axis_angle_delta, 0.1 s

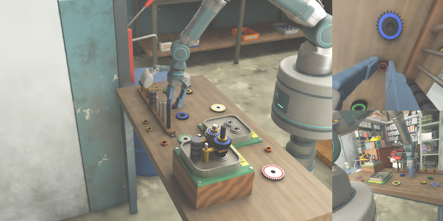R 655 1 812, 15 3 -99, 96 22 16, 23. Base. Camera 846 1301 1567, -11 -85 -51, -99 13 0

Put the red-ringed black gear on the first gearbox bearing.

position: -0.3 0.4 1.3; rotation: -0.04 1.00 0.02 0.1; gripper: 1.3
base: 0.0 0.0 0.0
